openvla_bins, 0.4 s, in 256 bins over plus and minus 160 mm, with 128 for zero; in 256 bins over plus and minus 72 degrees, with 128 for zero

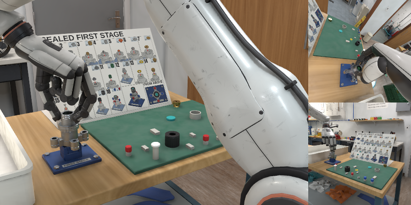R -207 25 799, 0 94 34, 100 -2 6, 25, tips 21 43 176, 34 89 177, 9 91 178, -15 60 80, -31 59 72. Base. Camera 406, 0 -95 -32

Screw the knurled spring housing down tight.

129 128 128 129 72 108 60 128 123 128 128 132 128 128 133 128 128 128 128 128 128 128 128 128 128
